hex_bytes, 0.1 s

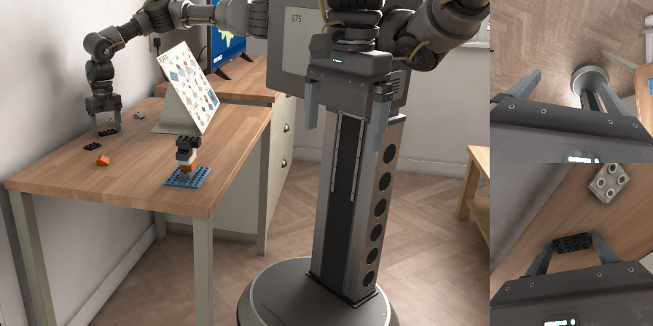R -470 501 1427, 1 100 0, 71 0 70, 76. L 148 209 609, 0 100 0, -62 0 79, 110. Base. Camera 516, 1 40 92, 100 -2 0

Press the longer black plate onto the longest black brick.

8008008008008008004E0800800800800800800000800800800
